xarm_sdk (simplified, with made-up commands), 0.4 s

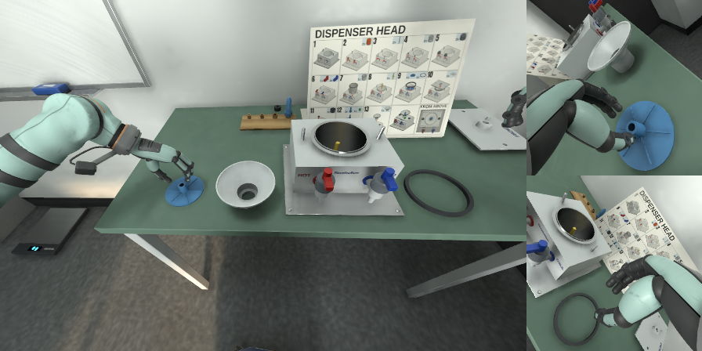R 528 -310 222, -1 0 -100, 91 42 -1, 32, tips 12 17 104, 20 61 105, 5 61 106. L 522 286 52, 1 -4 -100, -30 95 -4, 32, tips 13 -17 104, 20 -62 105, 6 -62 105. Base. Camera 258 14 390, 65 14 -75, 15 -99 -5
right.set_servo_cartesian([528.1, -309.5, 221.6, -179.7, -0.4, 114.9])
right.set_gripper_position(338)
right.move_thumb(12.2, 16.7, 104.4)
right.move_index(19.8, 61.4, 105.3)
right.move_middle(5.4, 61.3, 105.6)
left.set_servo_cartesian([522.3, 286.3, 51.9, -177.7, 0.0, -162.2])
left.set_gripper_position(341)
left.move_thumb(12.6, -16.8, 104.4)
left.move_index(19.8, -61.8, 105.4)
left.move_middle(5.7, -61.7, 105.3)
base.move(0.0, 0.0, 0.0)

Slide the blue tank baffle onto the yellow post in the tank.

right.set_servo_cartesian([528.7, -309.4, 221.1, -179.7, -0.4, 114.9])
right.set_gripper_position(337)
right.move_thumb(12.0, 16.4, 104.4)
left.set_servo_cartesian([521.0, 285.8, 21.4, -177.6, -0.1, -162.3])
left.set_gripper_position(343)
left.move_thumb(12.7, -16.8, 104.4)
